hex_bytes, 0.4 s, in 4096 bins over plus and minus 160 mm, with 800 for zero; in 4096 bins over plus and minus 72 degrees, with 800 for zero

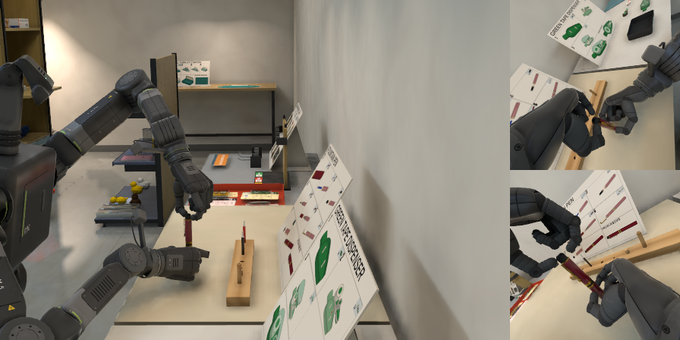R -162 532 1453, 8 29 95, 100 3 -9, 2, tips 17 34 106, 19 58 107, 7 45 63, -10 43 56, -22 41 51. L -159 443 1441, -2 100 0, -67 -1 74, 9, tips 18 -30 106, 18 -65 108, 7 -44 73, -10 -40 65, -21 -40 59. Base. Camera 582, 0 22 98, 100 1 0

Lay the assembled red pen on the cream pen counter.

7FD8037F8800800800FFF8008008008008008008008008008008008008008008007FA8197FE7FF8013BDE6D8008008008008008007F380180A8017FC80C80780680E800800800
